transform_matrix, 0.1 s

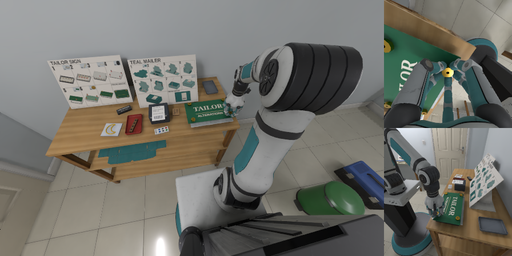R 479 -164 879, 0 0 -100, -86 51 0, 20, tips 0 -19 147, 18 -5 147, 10 14 147, -10 14 146, -18 -6 147. Base. Head -11 55. Camera 12 172 1468, 56 -11 -82, -20 -98 0
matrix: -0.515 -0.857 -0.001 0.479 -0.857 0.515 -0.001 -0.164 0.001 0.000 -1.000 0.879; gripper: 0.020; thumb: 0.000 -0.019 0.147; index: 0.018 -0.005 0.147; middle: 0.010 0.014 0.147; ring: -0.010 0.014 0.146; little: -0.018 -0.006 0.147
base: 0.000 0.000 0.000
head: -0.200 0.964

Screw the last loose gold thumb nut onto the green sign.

matrix: -0.515 -0.857 0.000 0.478 -0.857 0.515 -0.001 -0.163 0.001 -0.001 -1.000 0.872; gripper: 0.005; thumb: 0.000 -0.009 0.141; index: 0.005 -0.001 0.139; middle: 0.001 0.002 0.139; ring: -0.004 0.004 0.140; little: -0.004 -0.001 0.139
